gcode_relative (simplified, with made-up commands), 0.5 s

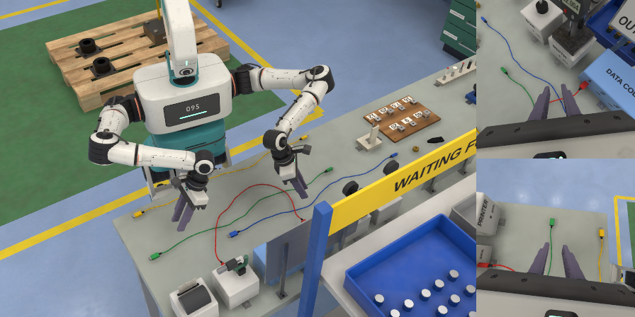R 455 -167 94, 5 -42 -91, -99 -12 0, 34. L 496 272 106, 18 38 -91, 90 -43 1, 30. Base. Camera 1463 -343 1412, -65 25 -71, 37 93 -1

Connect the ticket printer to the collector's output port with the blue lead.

T1 G91 G1 X30.2 Y110.6 Z-19.6
T2 G91 G1 X-40.8 Y116.4 Z0.6 A0.0 B-0.2 C17.9 S29.6
